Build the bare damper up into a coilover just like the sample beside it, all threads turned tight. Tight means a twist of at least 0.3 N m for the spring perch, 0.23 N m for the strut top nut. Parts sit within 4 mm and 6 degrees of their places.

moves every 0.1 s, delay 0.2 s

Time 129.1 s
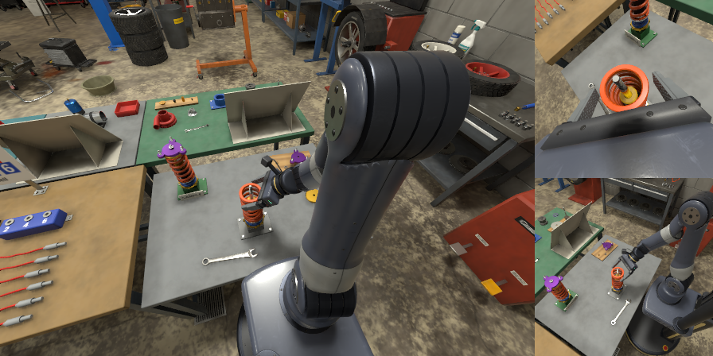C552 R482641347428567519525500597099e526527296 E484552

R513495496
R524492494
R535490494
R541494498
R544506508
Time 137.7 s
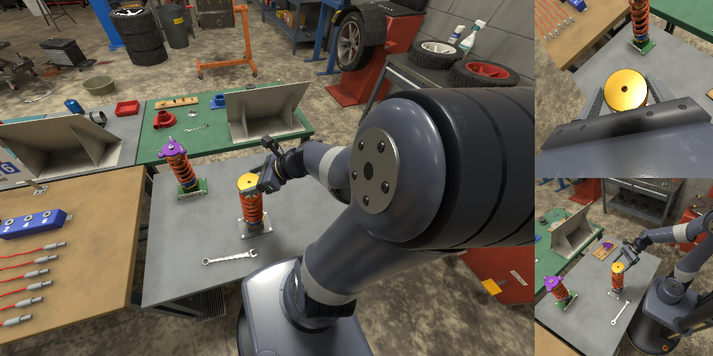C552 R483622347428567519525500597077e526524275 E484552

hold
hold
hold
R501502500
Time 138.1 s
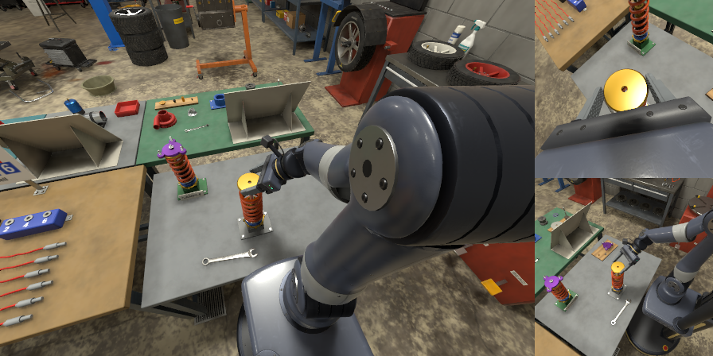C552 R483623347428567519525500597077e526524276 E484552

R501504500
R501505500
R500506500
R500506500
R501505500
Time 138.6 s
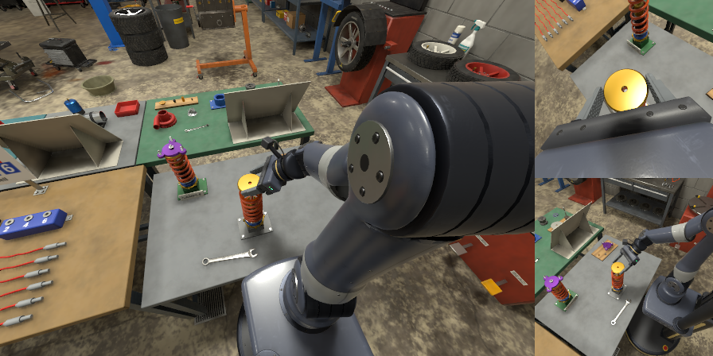C552 R483624347428567519525500597077e526524278 E484552

R501505499
R501505499
R500505500
R500505501
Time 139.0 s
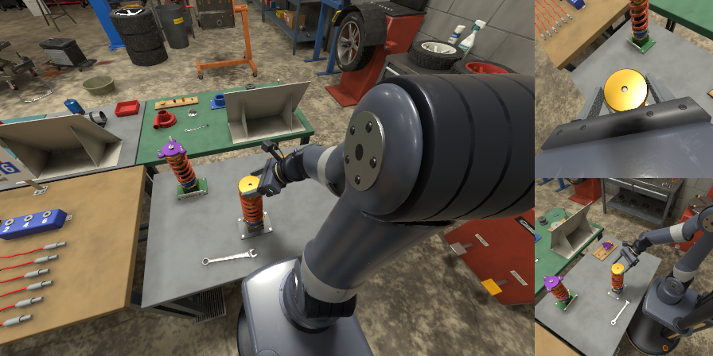C552 R483627347428567519525500597077e526524281 E484552

R500505500
R501504500
R501504500
R501505500
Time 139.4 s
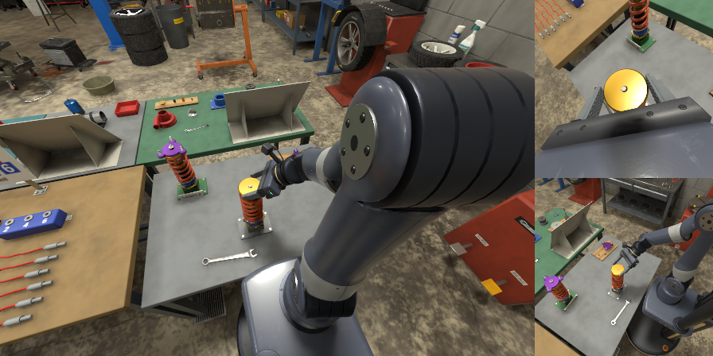C552 R483629347428567519525500597077e526524283 E484552

R500505500
R500505500
R501505500
R501505500
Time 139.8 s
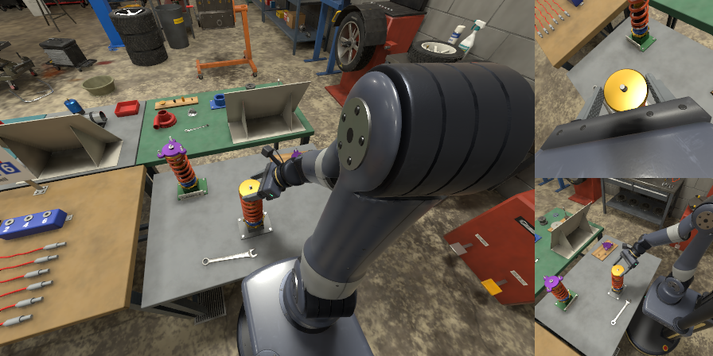C552 R483632347428567519525500597077e526525286 E484552

R500505500
R500505500
R501504500
R501503500
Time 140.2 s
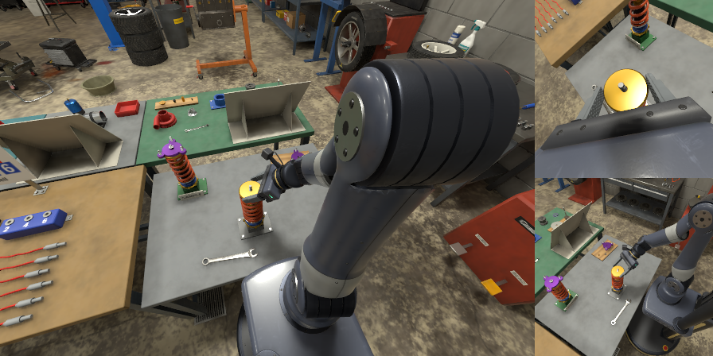C552 R483634347428567519525500597077e526525289 E484552

hold
hold
R501500500
hold
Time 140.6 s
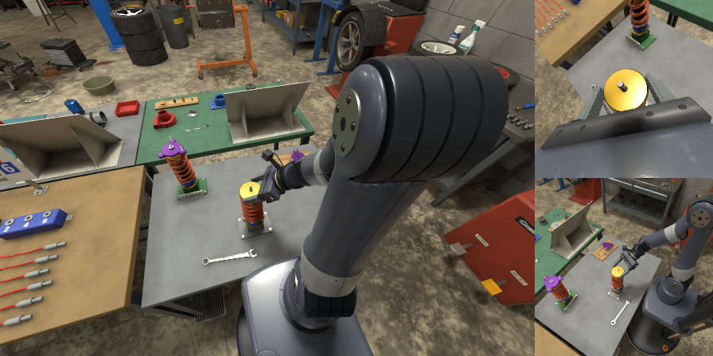C552 R483635347428566519525500597077e526525290 E484552

R500500500
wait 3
R500500500500500500521
hold
hold
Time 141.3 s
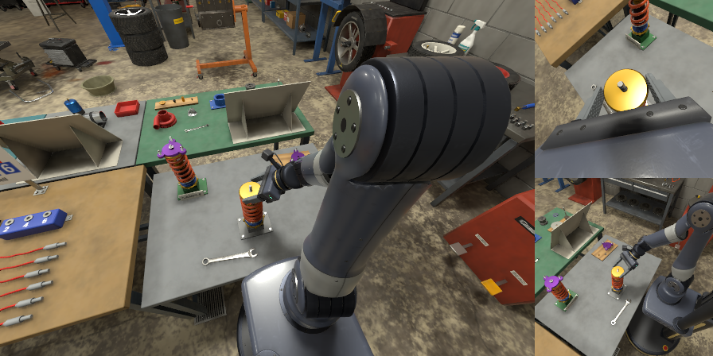C552 R483635347428567519525500597077e526525289 E484552

hold
hold
hold
R506498499
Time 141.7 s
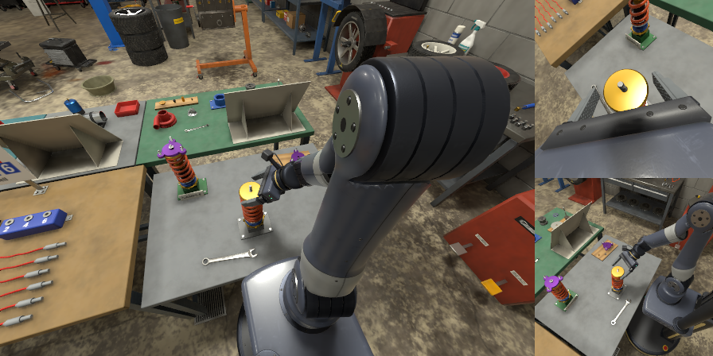C552 R483635347428567519525500597098e526525289 E484552

R514494497
R525491495
R535488494
R541492500500503500494
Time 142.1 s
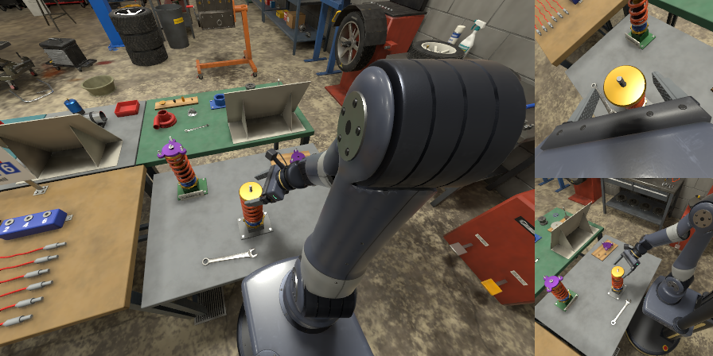C552 R489632346428567519525500597098e527525286 E484552

R543500512501507501500
R539509526500507501500
R533516536500505500500
R527521542500503500500
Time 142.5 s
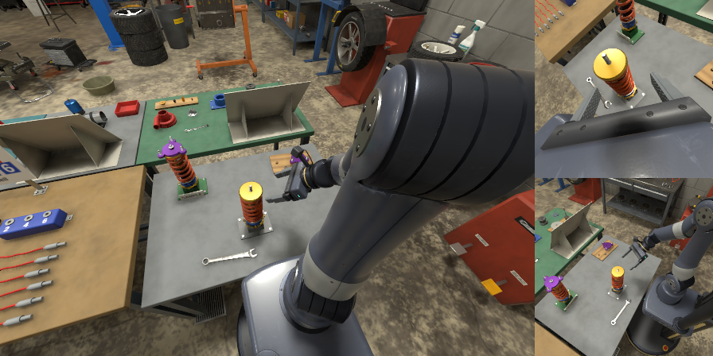C552 R506632351428565525532500595092e532525289 E484552

R524523545500503500500
R521523545
R520522545
R520522545
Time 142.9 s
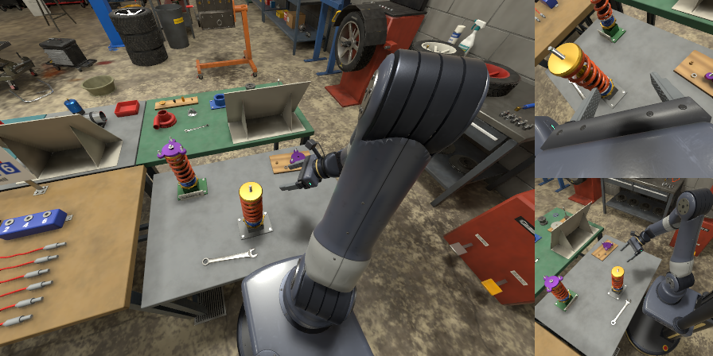C552 R517641369429565527536500593092e541532310 E484552

R520522545
R519523545500500499500
R518522544
R518522545
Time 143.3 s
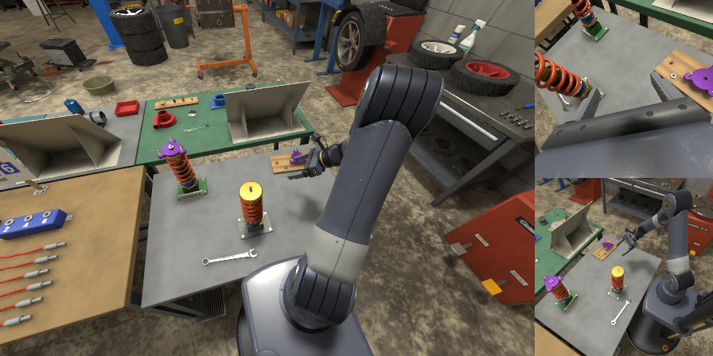C552 R525651388429566526535501594092e548544327 E484552

R519522544
R519522544
R519522545
R519522544501500499500
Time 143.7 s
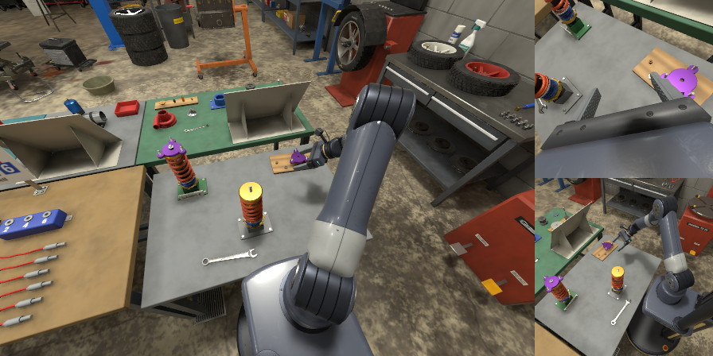C552 R534661408429566526535501594092e554559340 E484552

R519521544
R518520543
R516520541
R513516533
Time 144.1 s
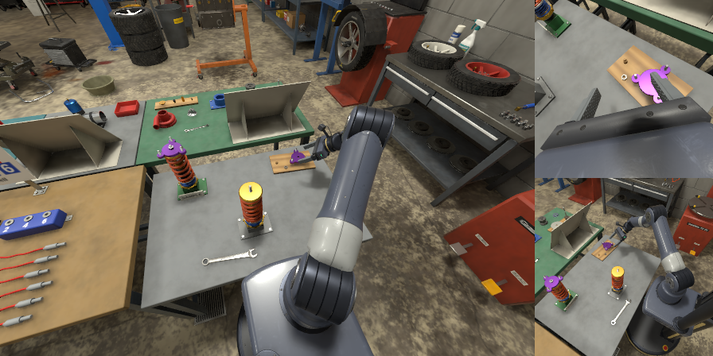C552 R542671427430566526535500594092e558578351 E484552

R509511523
R505505513
R502501505
hold
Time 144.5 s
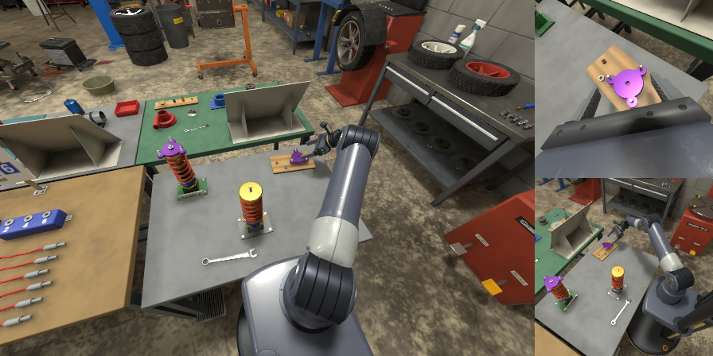C552 R546677438430566526535500594092e560593356 E484552

hold
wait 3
R499498498
hold
hold
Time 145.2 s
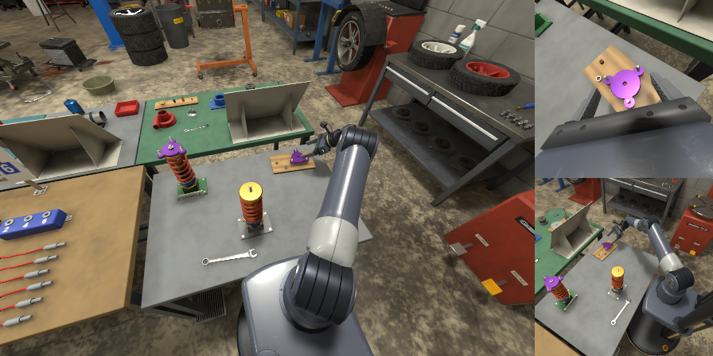C552 R547677438430566527535500594092e560593356 E484552

hold
R494506500
R488514502500499500500
R483522503
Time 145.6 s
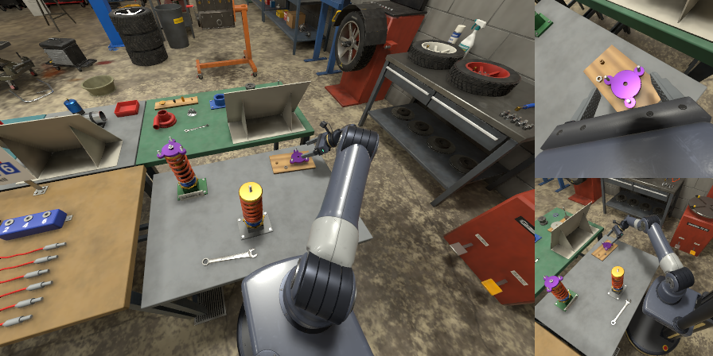C552 R546678438430566527535500594092e559594356 E484552

R483526503500499500500
R488524502
R495517500
R498508499500500500500
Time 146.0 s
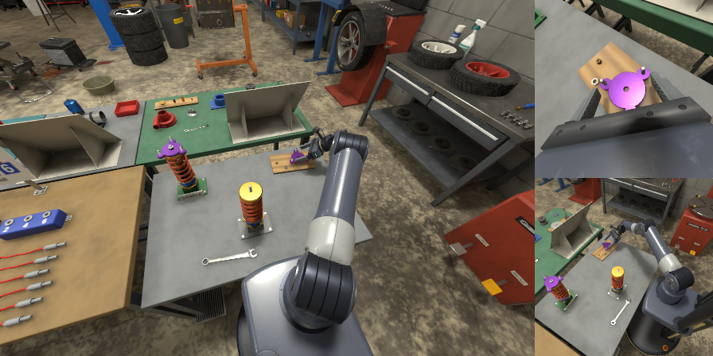C552 R539688440430567525534500594092e557602359 E484552

hold
hold
R500500499500500499474
hold
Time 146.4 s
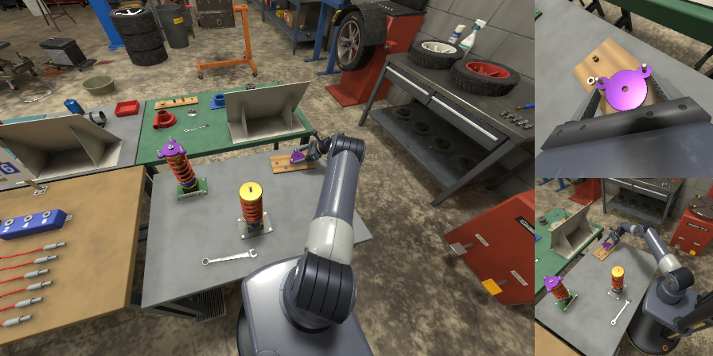C552 R539690440430567525534500594092e557603359 E484552

R500499499500500500500
hold
hold
hold
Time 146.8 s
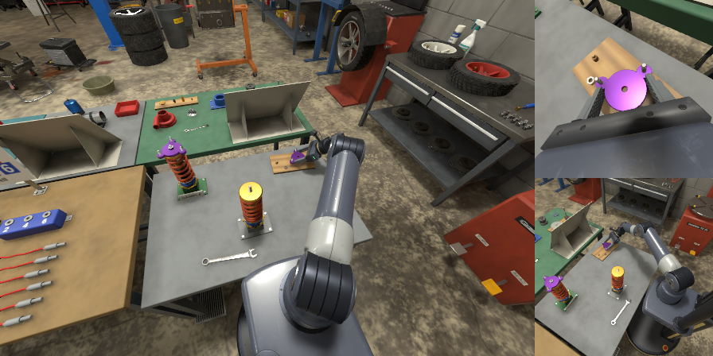C552 R539691440430567525534500594076e556603359 E484552

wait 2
R499488498
R498477496
R492466487
R485462476
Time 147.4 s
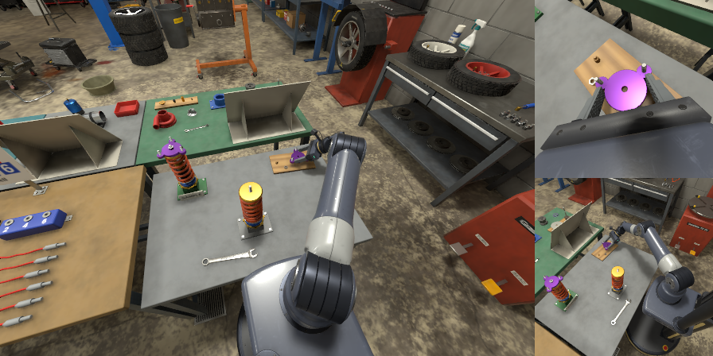C552 R539686439430567525534500594076e556599358 E484552

R480460469
R479461466
R478460465
R479461464
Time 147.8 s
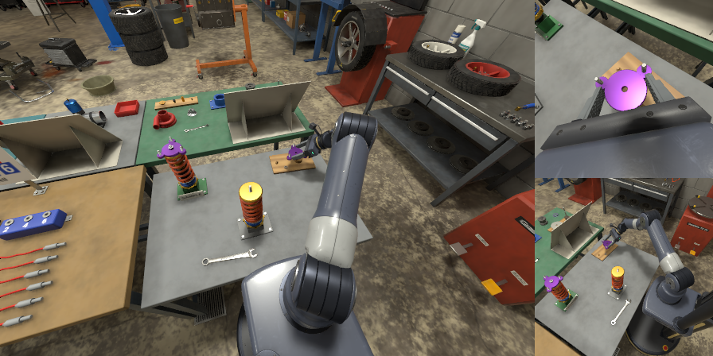C552 R531670427430567526534500594076e552575351 E484552

R478462464500498500500
R478462465
R478461465
R478461464
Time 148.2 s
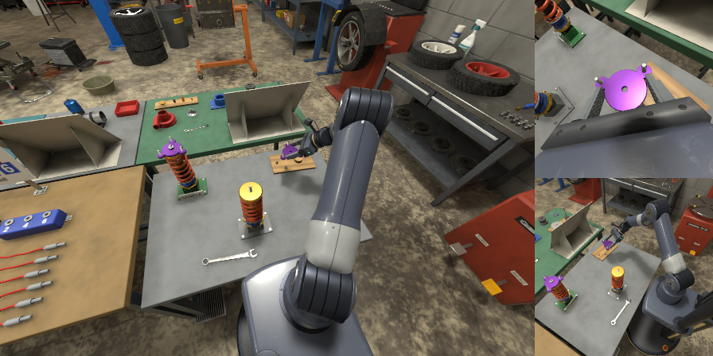C552 R521653413430567525533499594076e545555339 E484552

R478461464499499501500
R478461465
R478461465
R478463464500499500500
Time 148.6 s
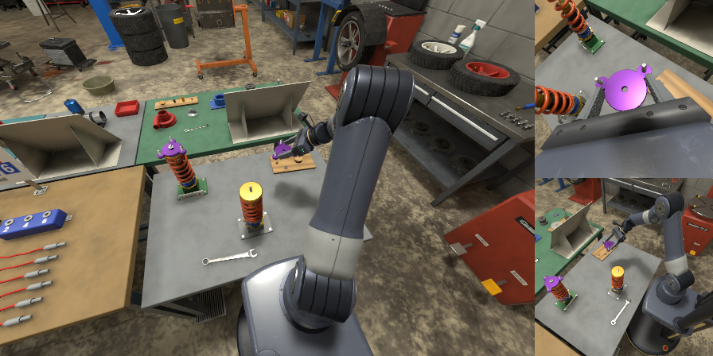C552 R511637398430567524533500595076e538539323 E484552

R478465462
R476468459500498501500
R475475457
R475482455500498500500
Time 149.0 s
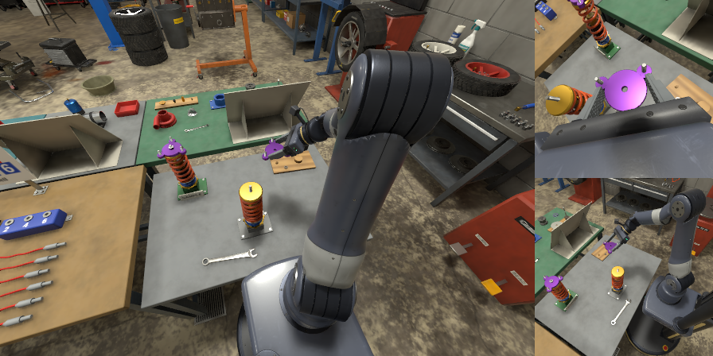C552 R501622381429567524532500595076e531529303 E484552

R475491452500497500500
R475499451
R476507453499497500500
R480512458499497500500
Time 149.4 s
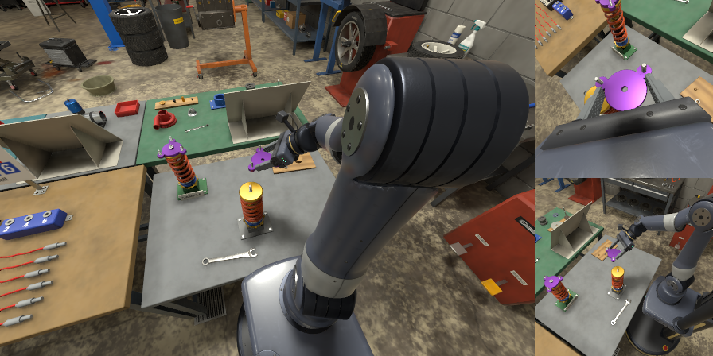C552 R490618361429567522529499596076e527524283 E484552

R486512469500497501500
R492508481
R496504491
hold
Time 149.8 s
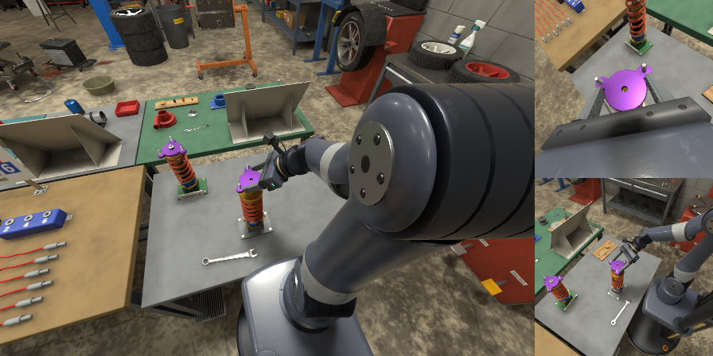C552 R483622348428567519526500597076e526524276 E484552

hold
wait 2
R501500500
R501500501
R501500501
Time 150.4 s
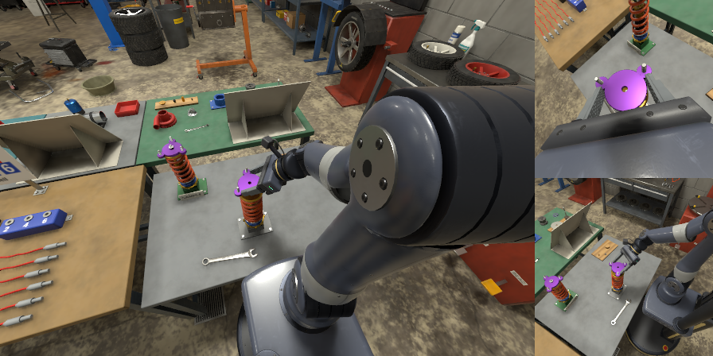C552 R483623347428567519525500597076e526524276 E484552

hold
hold
R501501500
R501503500
R501505500
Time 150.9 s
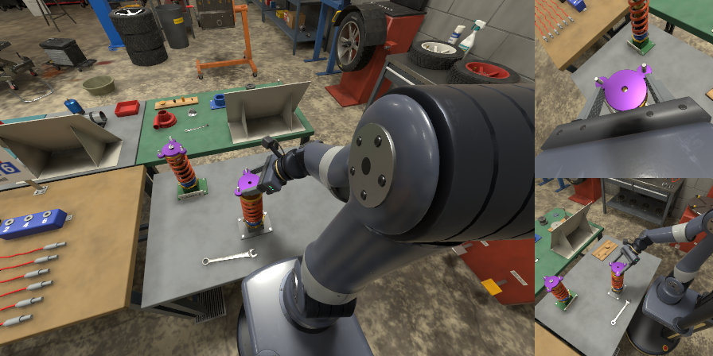C552 R483623347428567519525500597076e526524276 E484552

R501505500
R500505500
R500505499
R501505500
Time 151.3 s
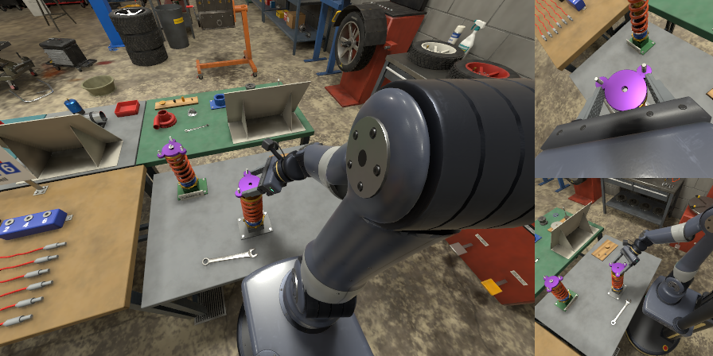C552 R483625347428567519525500597076e526524279 E484552

R501504500
R501504500
R501505500
R500505500
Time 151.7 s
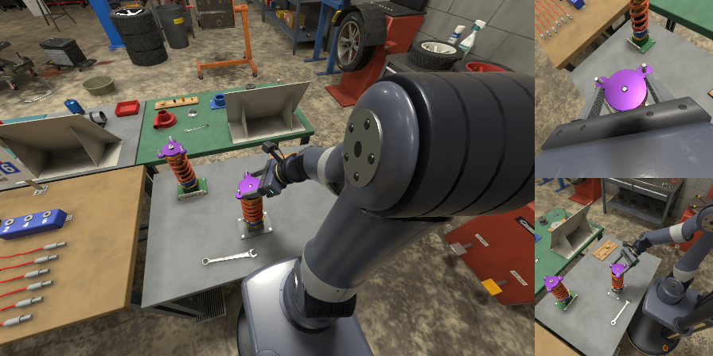C552 R483628347428567519525500597076e526524281 E484552

R500504500
R501504500
R501504500
R501504500
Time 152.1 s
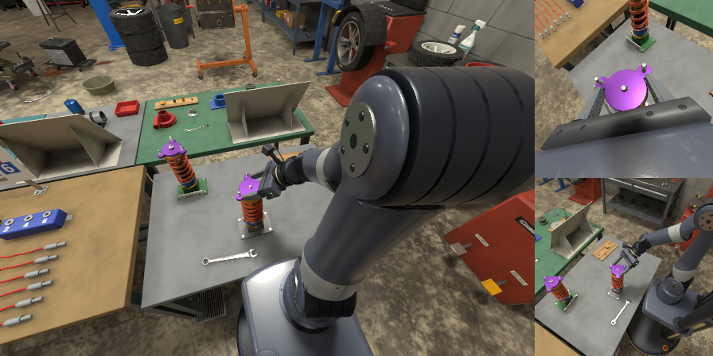C552 R483630347428567519525500597076e526524284 E484552

R501504500
R500504500
hold
R500502500500500499500
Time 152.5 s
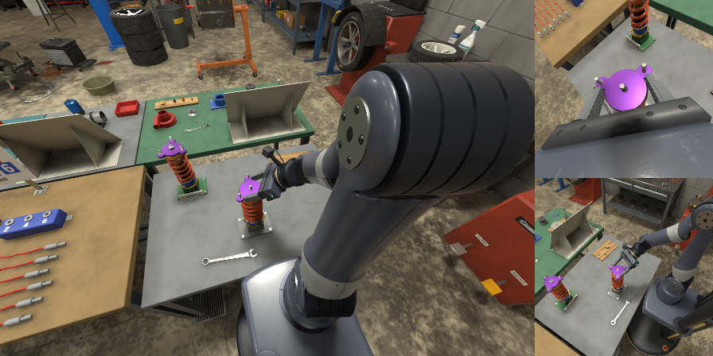C552 R483632347428566519525500597076e526525286 E484552

hold
hold
R500500500500500500500
hold
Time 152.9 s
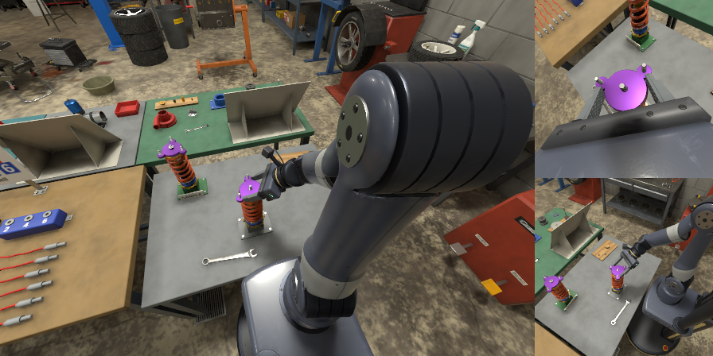C552 R483632347428566519525500597076e526525286 E484552

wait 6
R500500500500500500517
hold
hold
hold
R501499500
